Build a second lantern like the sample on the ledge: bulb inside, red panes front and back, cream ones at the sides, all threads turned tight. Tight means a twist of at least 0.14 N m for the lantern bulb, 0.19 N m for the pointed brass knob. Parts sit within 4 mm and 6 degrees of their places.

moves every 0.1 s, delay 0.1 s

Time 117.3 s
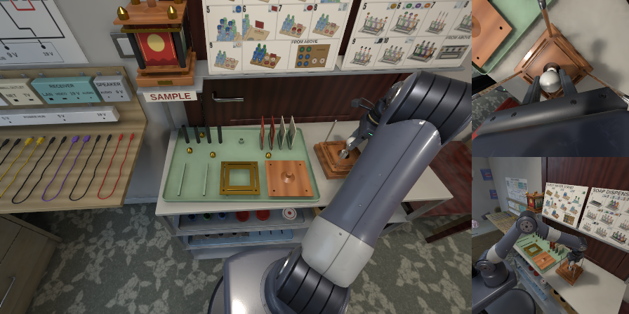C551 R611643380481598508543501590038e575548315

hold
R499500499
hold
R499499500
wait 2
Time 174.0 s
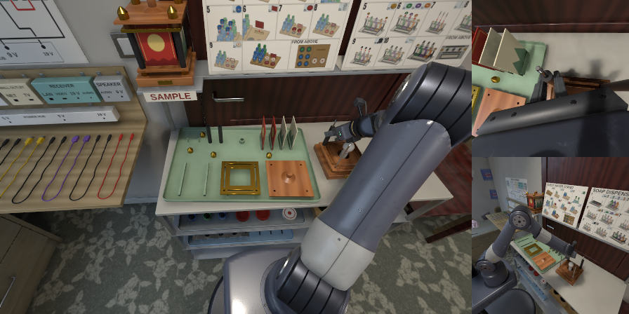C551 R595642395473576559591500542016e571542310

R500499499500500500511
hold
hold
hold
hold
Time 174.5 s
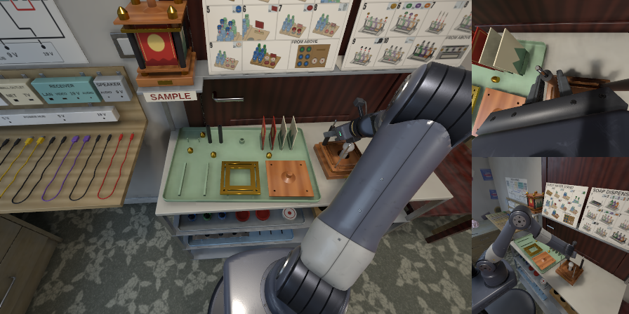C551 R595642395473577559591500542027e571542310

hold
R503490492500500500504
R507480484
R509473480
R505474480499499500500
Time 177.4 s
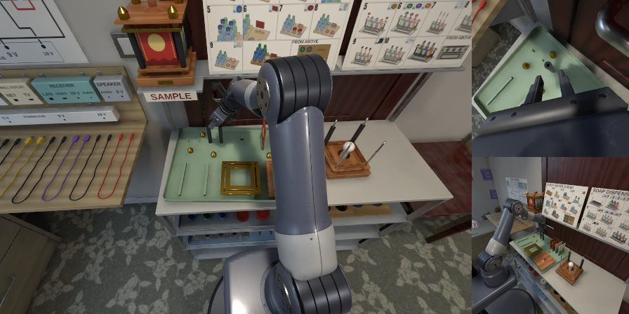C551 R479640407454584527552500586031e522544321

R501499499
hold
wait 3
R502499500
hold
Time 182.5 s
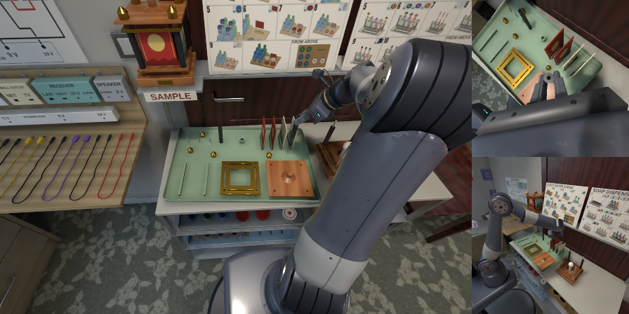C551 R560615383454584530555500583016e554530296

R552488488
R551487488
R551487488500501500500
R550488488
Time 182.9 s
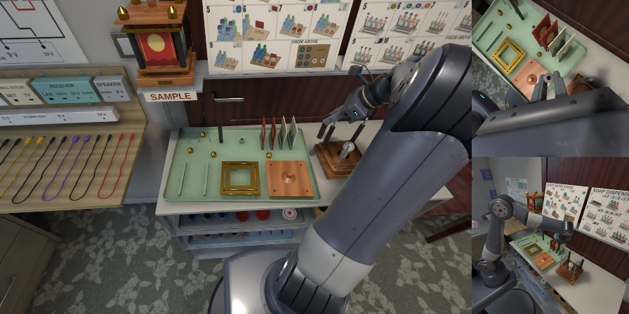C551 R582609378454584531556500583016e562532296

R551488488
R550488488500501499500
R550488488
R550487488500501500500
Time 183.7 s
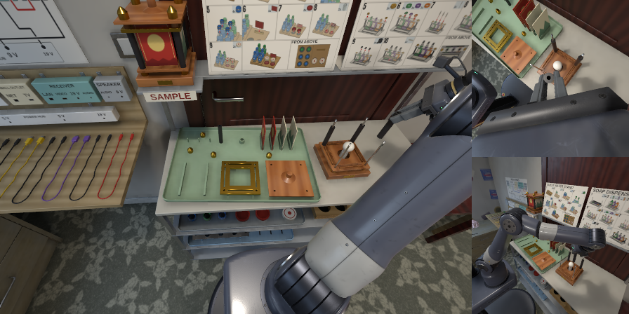C551 R625600367455584532557500582016e584543299

R506506499
hold
hold
R499499499
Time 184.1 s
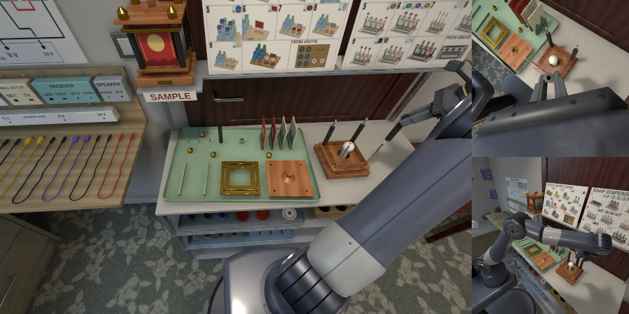C551 R628602367455584532558500581016e585544299

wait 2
R498499500
R497499500
hold
R499500499
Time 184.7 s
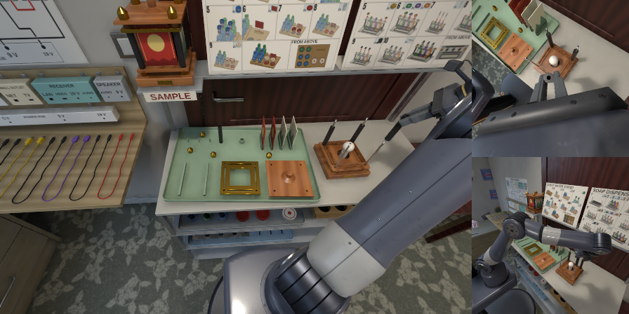C551 R627602367455584532558500581016e585544299

hold
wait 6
R499503500
R499507500499500499500
R499508500
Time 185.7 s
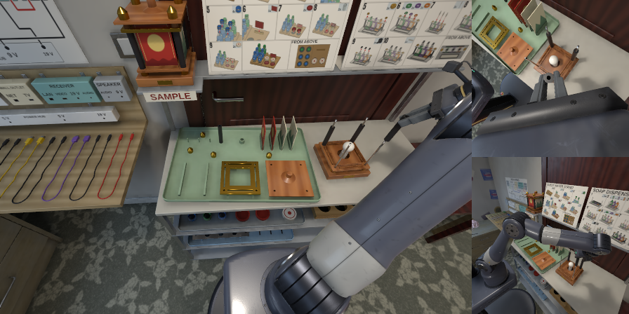C551 R627603367456584531558500581016e585544299

R499506500
R499504499
R499504500500500500500
hold
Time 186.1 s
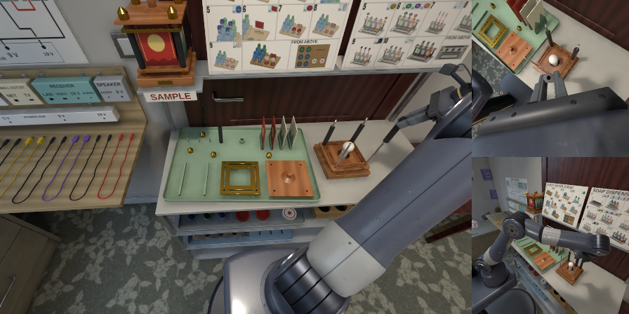C551 R627604367456584532558500581016e585544299

hold
R499501500
R499498500
hold
R498498501
hold
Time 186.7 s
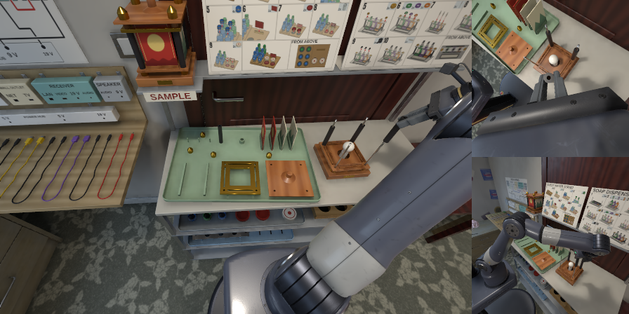C551 R627604367456584531558500581016e584544299

R499500500
R500503499
R500505499
hold
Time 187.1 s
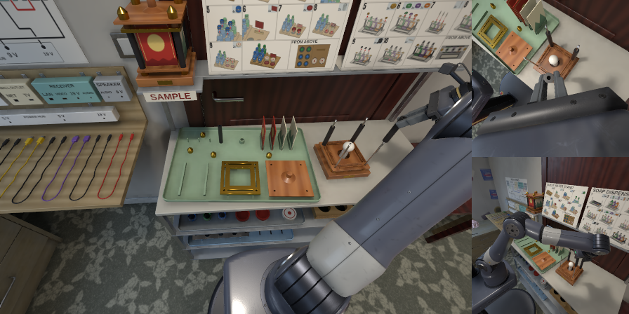C551 R627605367456584531558500581016e584544299

hold
hold
R499510499
R499522499
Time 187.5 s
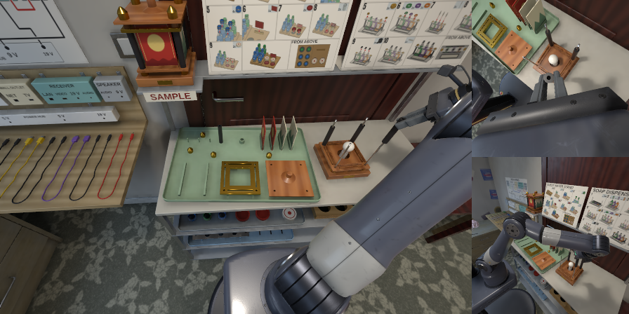C551 R627605367456584531558500581016e585544300

R499529500
R500530500
R500531499
R500532499
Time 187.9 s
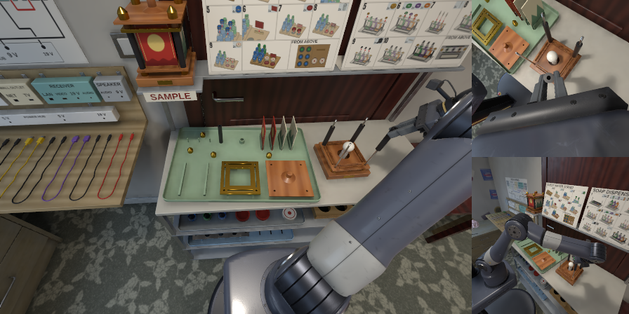C551 R627618367456584531558500582016e587547301

R499532499
R499530500
R500526500
R500521500
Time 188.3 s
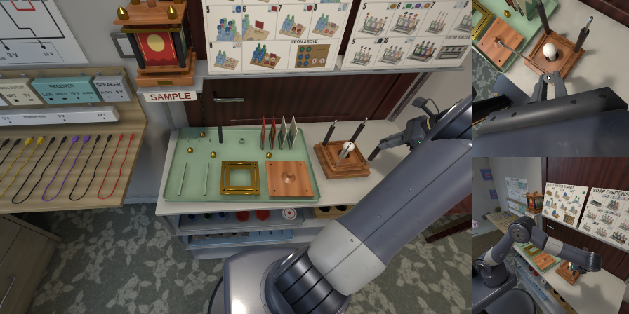C551 R627632367456584531558500582016e590550303

R500514499
R499510499
R499505499
R500501500
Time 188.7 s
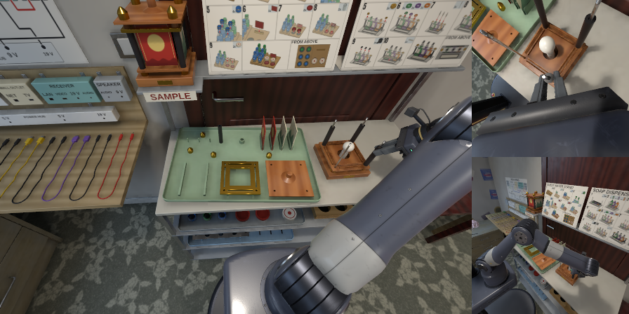C551 R626638367456584531558500581016e591551304

R500499500
hold
R499499500500500500512
hold
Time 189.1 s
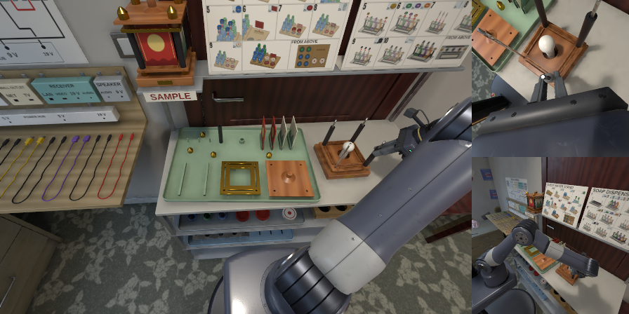C551 R627638367456584531558500581016e591552304

hold
hold
hold
hold
R500487499500500500504
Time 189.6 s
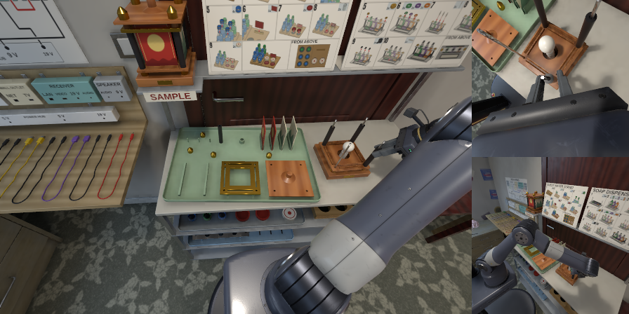C551 R627638367456584531558500581028e591552304

R498476500
R488475504498501497500
R476481510495501493500
R465485515493501490500
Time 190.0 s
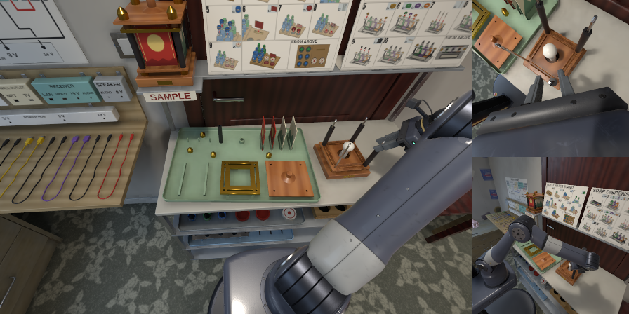C551 R622629369460587528559500581032e584546303

R459488518492501488500
R456489519491502488500
R456488519491502488500
R457489518491502488500
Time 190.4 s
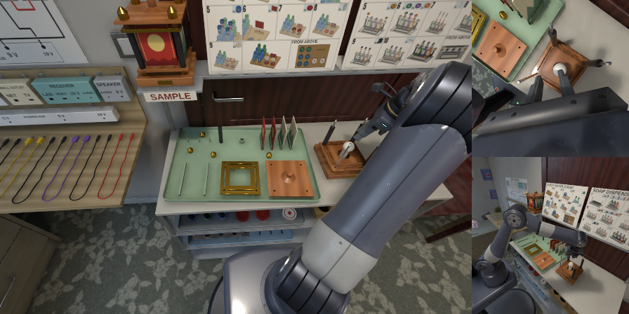C551 R604624378477596517561500579032e568538305

R457489519491501488500
R457489519491501488500
R456489518492502489500
R454495515495502493500
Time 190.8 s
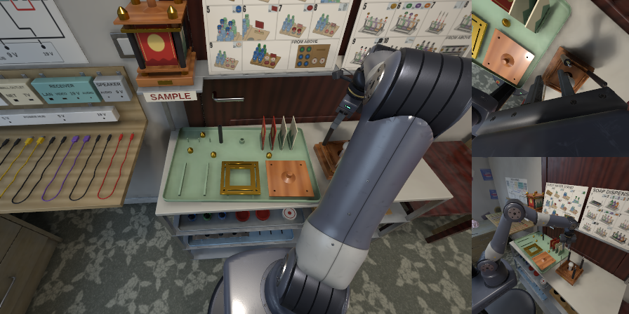C551 R585620386495600504563500578032e556536309

R452501513498502498500
R450506510502502503500
R449509509504502505500
R449510508505501506500
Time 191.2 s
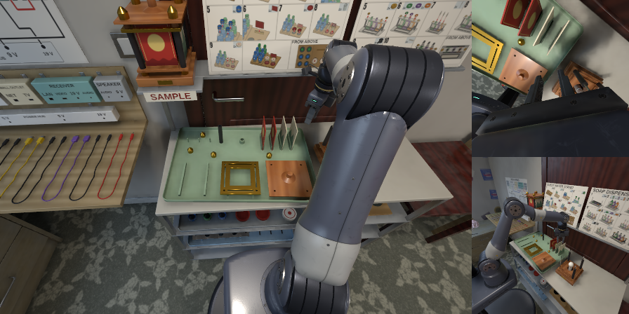C551 R564622392494600505565500576032e548536311

R449511509505501506500
R449510509505502506500
R449510508505502506500
R448510508505502506500
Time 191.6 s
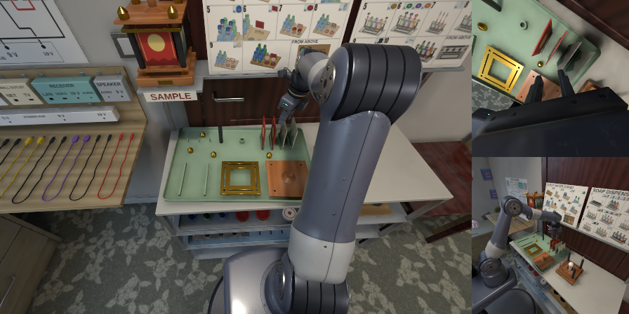C551 R541627396487598512567500574032e541535311

R449510509505502506500
R449510509505502506500
R449510509505502505500
R449510509505502505500
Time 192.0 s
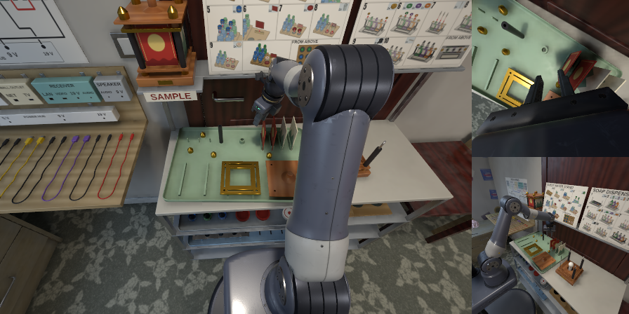C551 R519631401480596520569500572032e534537313

R450509508505501506500
R449509508505501506500
R451509508505502505500
R460507507505502504500
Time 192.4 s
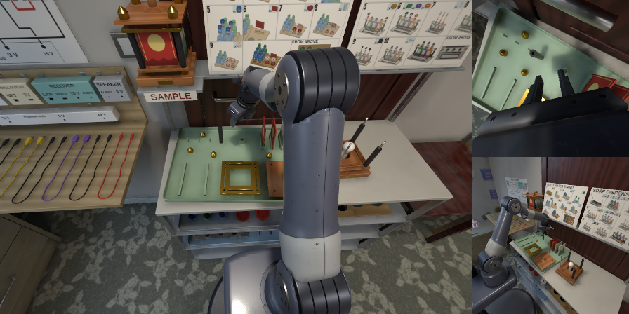C551 R497636405474593527571500570032e526540316

R471505505504501504500
R485502503
R496500500
hold
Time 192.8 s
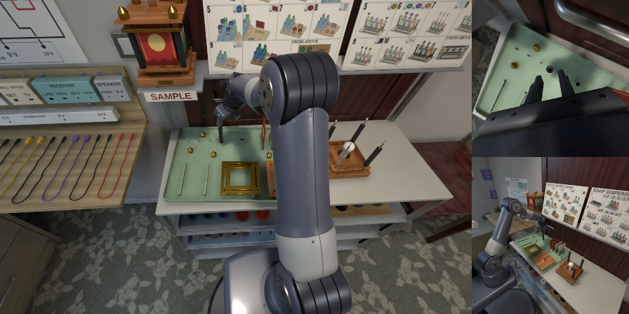C551 R489638406471591530572500569032e523541318

hold
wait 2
R502499499
R503499499
hold
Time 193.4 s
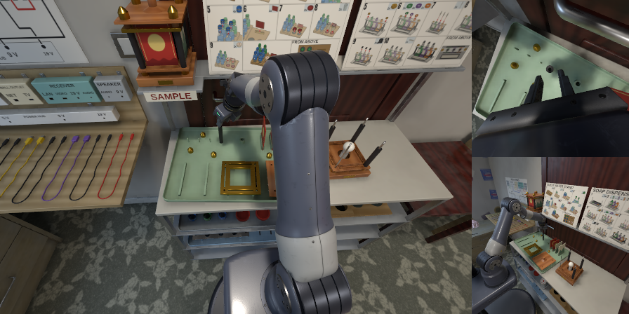C551 R489638406471591531572500569032e524541317

hold
hold
R498508502
R496516505
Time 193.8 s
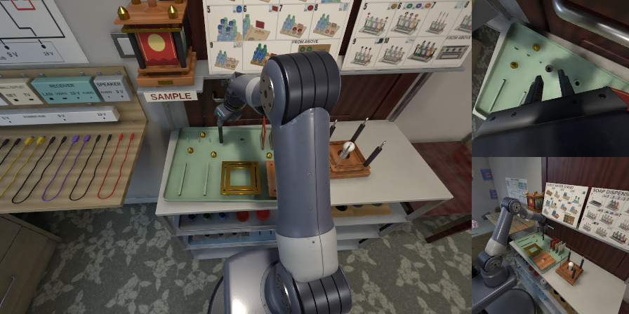C551 R489639407471591531572500569032e523542319

R494520506
R494519506
R495515505
R497511503
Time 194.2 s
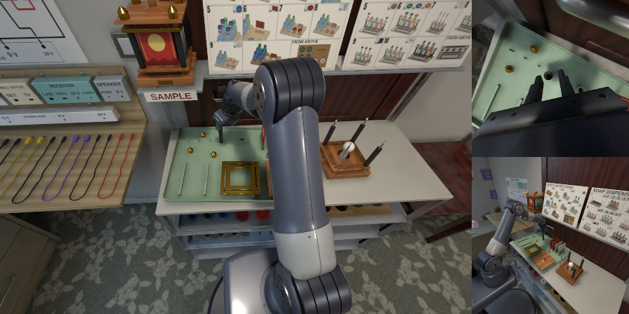C551 R487647410471591530572500569032e521546324

R499505501
hold
hold
hold
R501499499500500500468
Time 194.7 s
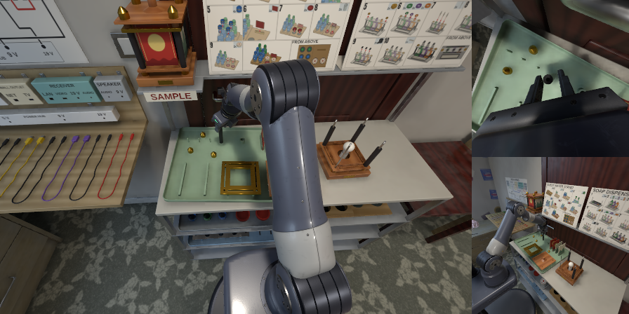C551 R486649410471591531572500569032e521547325

hold
hold
hold
hold
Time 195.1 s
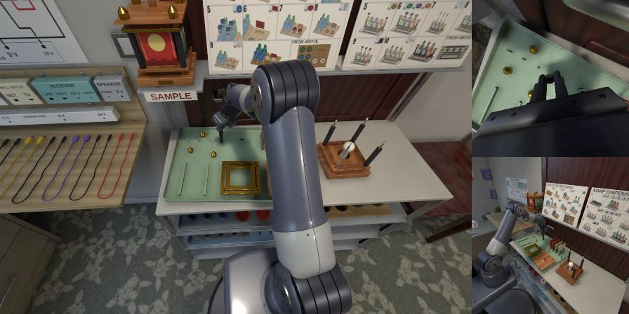C551 R486649410471591530572500570017e521547325

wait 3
R501491499
R501484499
R501480499
R503482499
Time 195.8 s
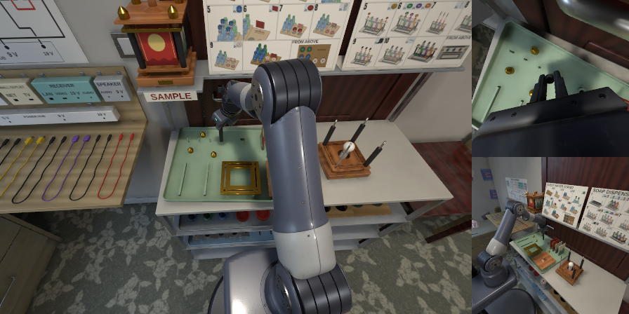C551 R486645410471591530572500570017e521545323

R513484494499500498500
R526487488496500497500
R539486483495500495500
R547483480494500494500
